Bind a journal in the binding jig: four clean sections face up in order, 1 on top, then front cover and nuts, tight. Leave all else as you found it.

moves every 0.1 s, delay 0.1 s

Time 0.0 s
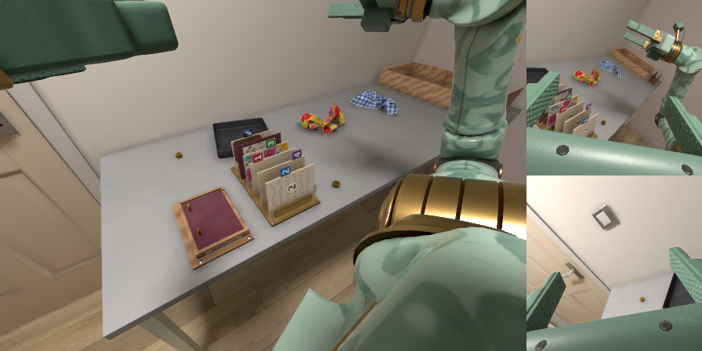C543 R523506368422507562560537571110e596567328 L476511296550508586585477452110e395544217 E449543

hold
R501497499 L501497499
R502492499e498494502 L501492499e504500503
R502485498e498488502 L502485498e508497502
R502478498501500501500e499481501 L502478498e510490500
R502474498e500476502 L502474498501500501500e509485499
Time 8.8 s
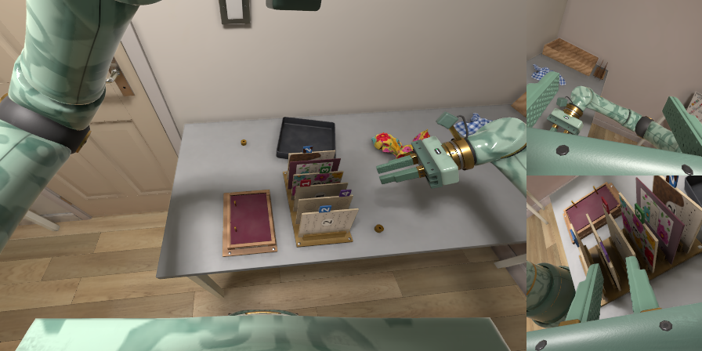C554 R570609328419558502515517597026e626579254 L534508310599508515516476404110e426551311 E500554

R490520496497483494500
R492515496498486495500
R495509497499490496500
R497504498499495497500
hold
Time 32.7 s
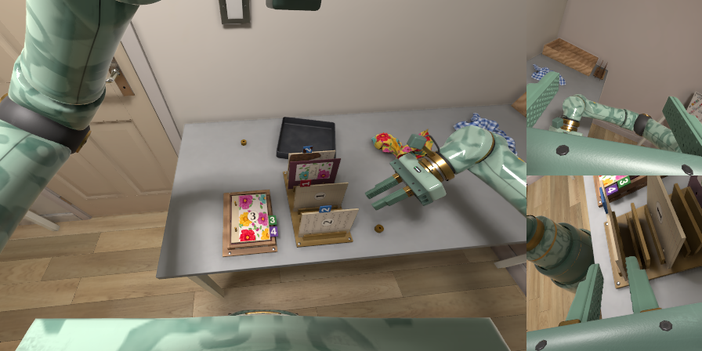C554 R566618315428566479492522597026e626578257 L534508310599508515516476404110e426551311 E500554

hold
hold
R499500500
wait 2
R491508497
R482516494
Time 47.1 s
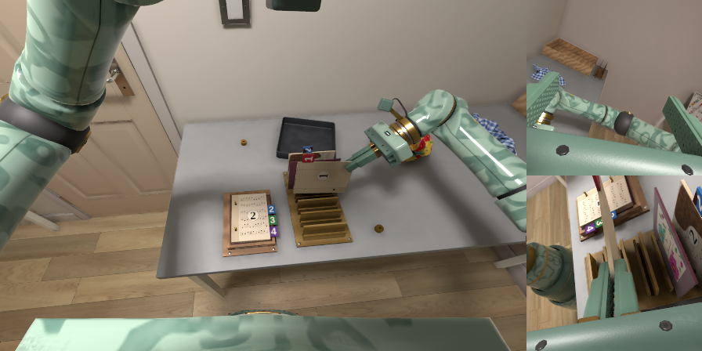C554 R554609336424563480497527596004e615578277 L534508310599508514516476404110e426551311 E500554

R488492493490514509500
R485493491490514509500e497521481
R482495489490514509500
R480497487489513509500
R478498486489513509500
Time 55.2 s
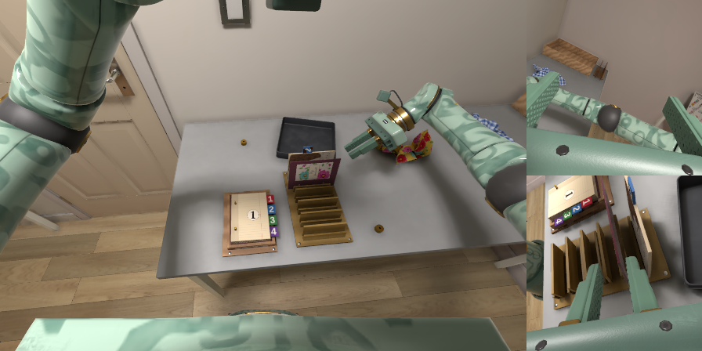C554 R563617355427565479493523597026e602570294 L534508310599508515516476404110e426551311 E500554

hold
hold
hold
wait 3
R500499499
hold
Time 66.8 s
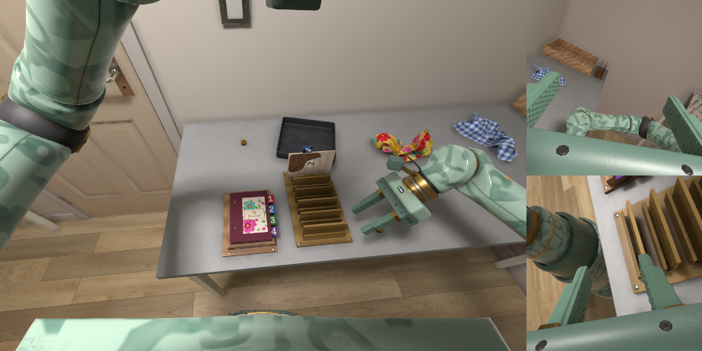C554 R560624306436574479494522597050e627578252 L534508310599508515516476404110e426551311 E500554

R520512504510486489500
R519512504510487489500
R518512503509487489500
R518512503509487488500
R518512504510486488500
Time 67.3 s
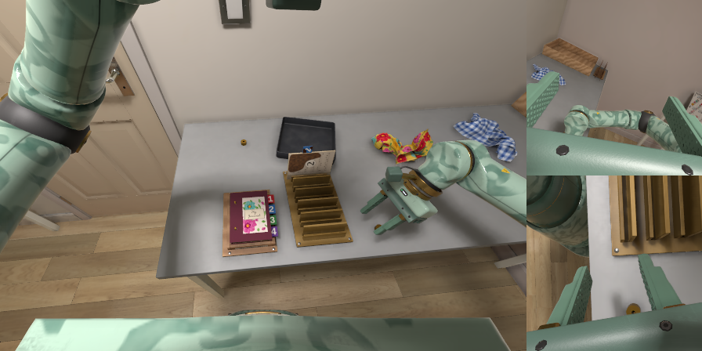C554 R570630307457588480473508596050e629574256 L534508310599508515516476404110e426551311 E500554

R517512504510486489500
R517512504509487488500e500499500
R517512504509487488500
R516512504509487488500
R515512504510487488500
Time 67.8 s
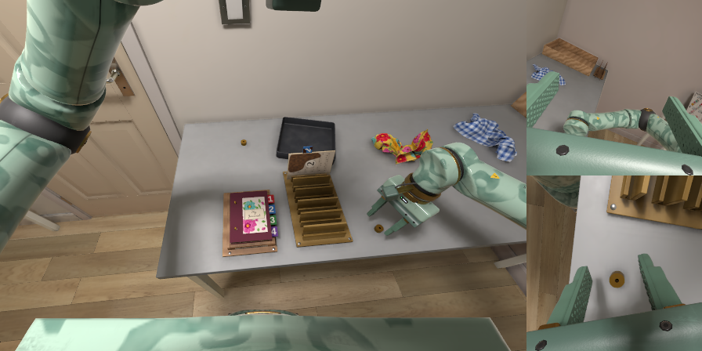C554 R579637310481598488450501587050e629572257 L534508310599508514516476404110e426551311 E500554

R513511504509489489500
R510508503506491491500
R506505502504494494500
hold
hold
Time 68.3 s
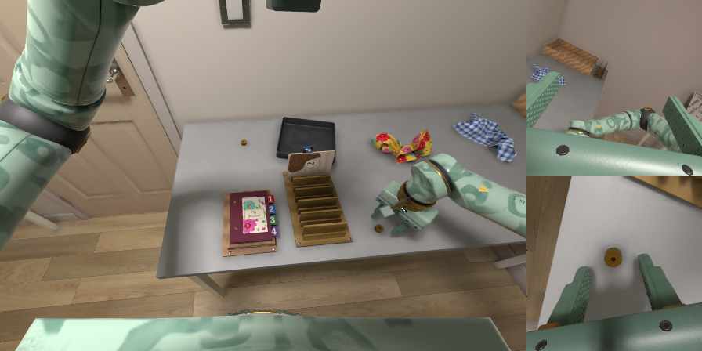C554 R585642312499600500435500576050e630571257 L534508310599508514516476404110e426551311 E500554

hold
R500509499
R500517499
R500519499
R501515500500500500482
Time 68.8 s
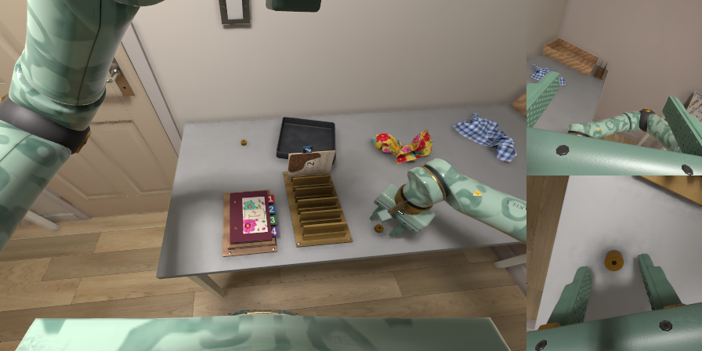C554 R585646312500600500435500576050e629573256 L534508310599508514516476404110e426551311 E500554

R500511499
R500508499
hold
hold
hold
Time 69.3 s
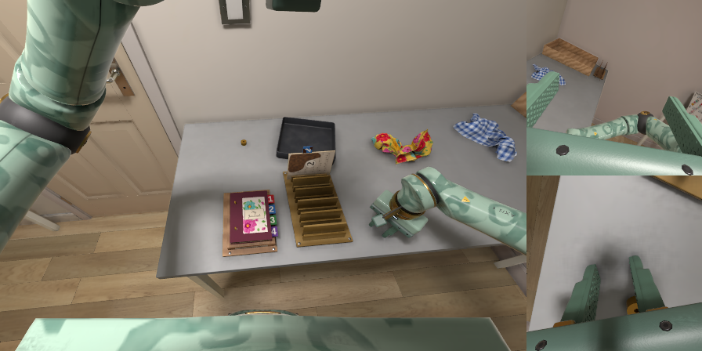C554 R586651311500600500435500576032e628575256 L534508310599508514516476404110e426551311 E500554

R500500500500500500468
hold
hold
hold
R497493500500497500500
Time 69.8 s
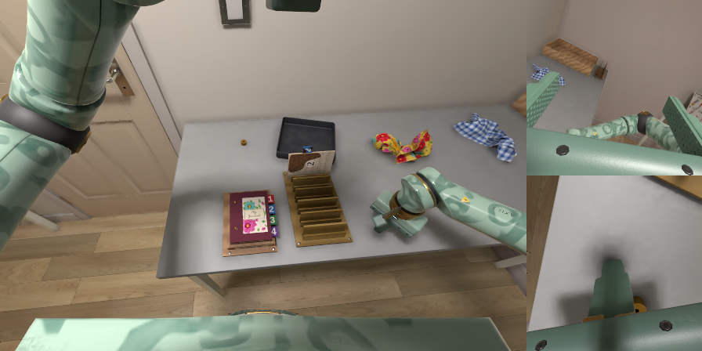C554 R586651312500600500435500576000e628576256 L534508310599508514516476404110e426551311 E500554

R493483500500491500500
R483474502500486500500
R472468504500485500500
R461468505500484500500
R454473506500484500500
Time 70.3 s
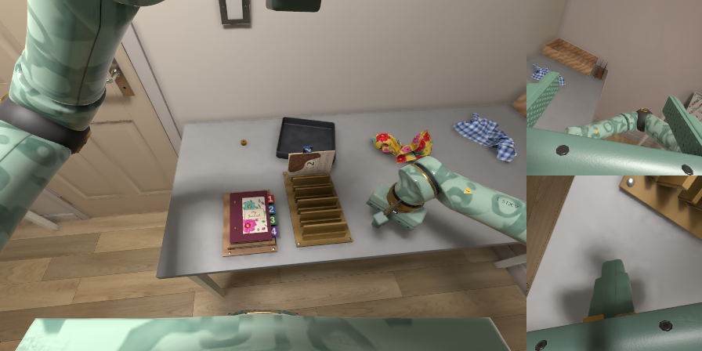C554 R579642313500600500423500564000e627573260 L534508310599508514516476404110e426551311 E500554

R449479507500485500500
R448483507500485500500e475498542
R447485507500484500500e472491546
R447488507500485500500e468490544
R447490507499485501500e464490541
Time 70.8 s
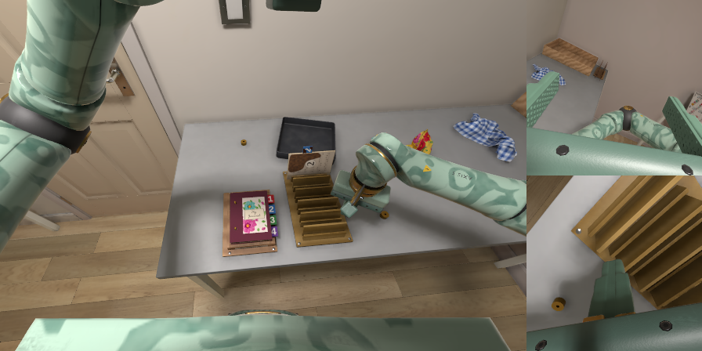C554 R553631317500600500408500539000e616573280 L534508310599508515516476404110e426551311 E500554

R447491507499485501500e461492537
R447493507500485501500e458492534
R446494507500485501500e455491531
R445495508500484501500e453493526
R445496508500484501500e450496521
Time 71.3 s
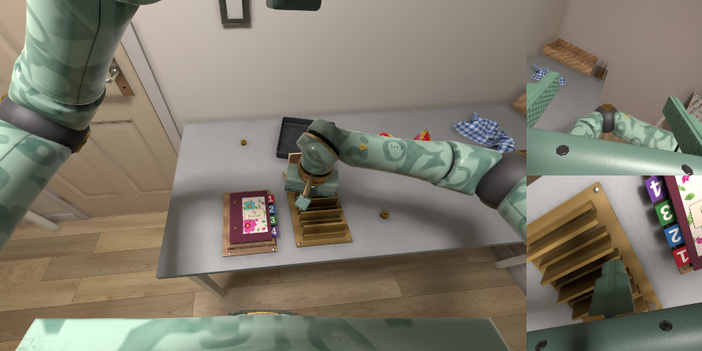C554 R525627321500600500401500513000e594568300 L534508310599508515516476404110e426551311 E500554

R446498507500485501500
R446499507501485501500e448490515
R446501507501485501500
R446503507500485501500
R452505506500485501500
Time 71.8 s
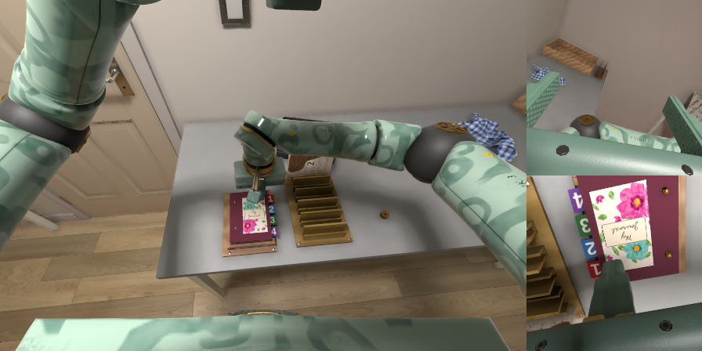C554 R497626325500600500401500485000e567564309 L534508310599508515516476404110e426551311 E500554

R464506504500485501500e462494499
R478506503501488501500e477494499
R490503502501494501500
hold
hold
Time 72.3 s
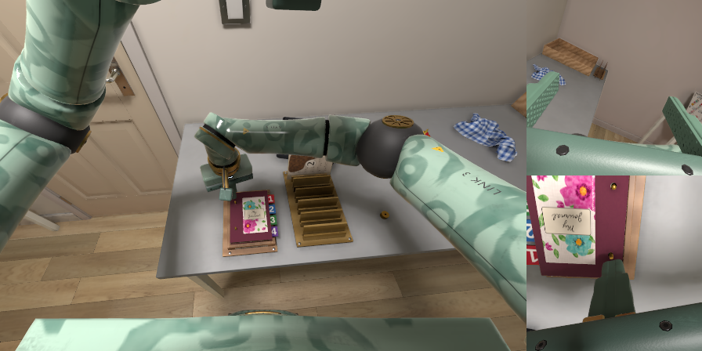C554 R481629328500600500407500463000e550561309 L534508310599508515516476404110e426551311 E500554

hold
R511493496499503500540
R524486493499506501540
R538481491498509501540
R547480490498510501519
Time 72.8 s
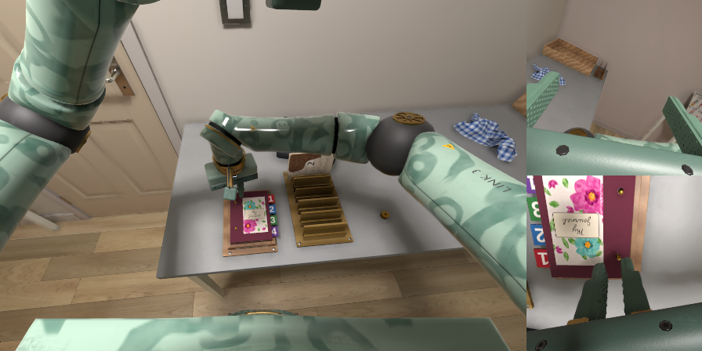C554 R485626326500600499405499467031e556560310 L534508310599508514516476404110e426551311 E500554

R553482490498511500500
R555486491498511500500e556497493
R555491493498510500500
R555496495498509500500
R556499497498509500500
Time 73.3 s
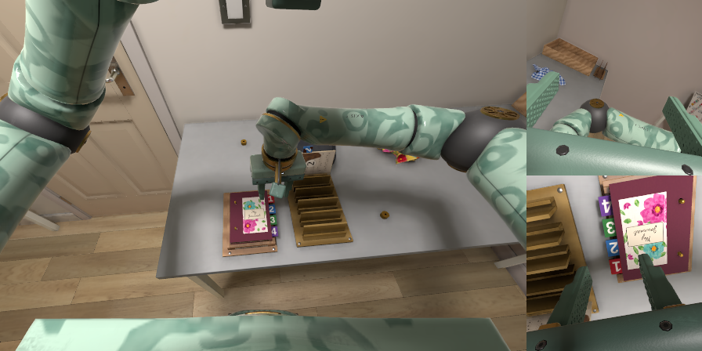C554 R511618321497600497401497485050e583557308 L534508310599508514516476404110e426551311 E500554

R556502497498508500500
R556506498499507499500
R555509500499506499500e541499472
R554511501499506499500e537501470
R553513501500505499500
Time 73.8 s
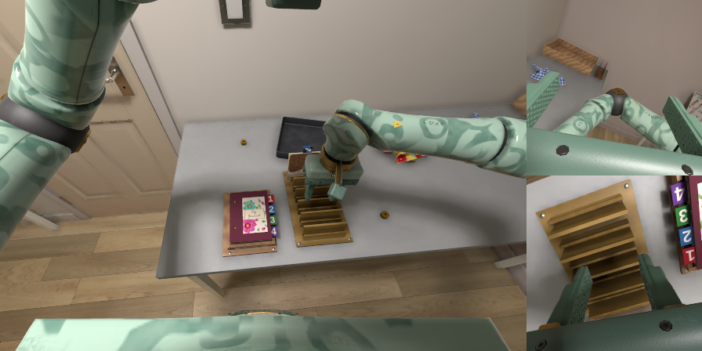C554 R540620320496600495400496499050e608556295 L534508310599508514516476404110e426551311 E500554

R552515501501504499500
R549516502501504499500
R548518503501504499500
R547519503
R544520502501501498500
